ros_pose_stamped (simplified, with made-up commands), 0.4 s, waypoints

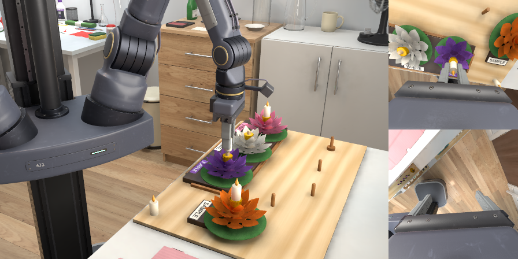R 395 -393 283, 0 0 -100, 0 -100 0, 110. L 319 344 115, -1 0 -100, 63 -77 0, 18. Base. Camera 1106 -193 585, -79 44 -42, 49 87 0
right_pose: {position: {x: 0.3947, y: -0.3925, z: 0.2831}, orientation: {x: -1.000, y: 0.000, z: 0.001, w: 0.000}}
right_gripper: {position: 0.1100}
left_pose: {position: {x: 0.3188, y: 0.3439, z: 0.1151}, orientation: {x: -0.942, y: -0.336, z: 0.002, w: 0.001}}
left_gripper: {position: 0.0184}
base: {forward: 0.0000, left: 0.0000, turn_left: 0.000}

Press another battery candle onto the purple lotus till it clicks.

right_pose: {position: {x: 0.3949, y: -0.3917, z: 0.2833}, orientation: {x: -1.000, y: 0.000, z: 0.001, w: 0.000}}
left_pose: {position: {x: 0.3187, y: 0.3447, z: 0.0979}, orientation: {x: -0.942, y: -0.335, z: 0.001, w: -0.002}}
left_gripper: {position: 0.0106}
